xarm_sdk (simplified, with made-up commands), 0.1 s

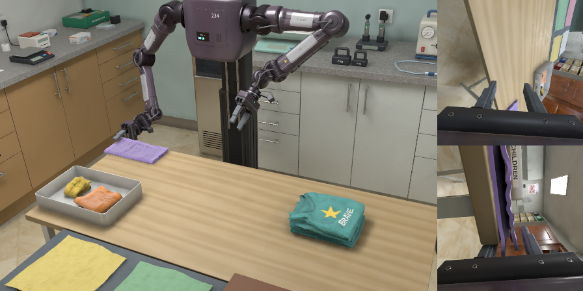R 471 -320 9, 100 3 -5, 5 0 100, 42. L 360 229 159, 72 -19 -67, 64 -18 75, 50. Base. Camera 1886 1013 985, -76 -44 -47, -47 88 -5
right.set_servo_cartesian([470.6, -319.5, 8.8, 92.8, -0.1, 91.8])
right.set_gripper_position(322)
left.set_servo_cartesian([359.8, 228.5, 158.7, 131.8, -0.1, 74.7])
left.set_gripper_position(385)
base.move(0.0, 0.0, 0.0)

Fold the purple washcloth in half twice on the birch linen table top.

right.set_servo_cartesian([473.8, -320.2, 8.4, 92.9, -0.1, 91.8])
left.set_servo_cartesian([359.7, 228.5, 158.7, 131.9, -0.1, 74.7])
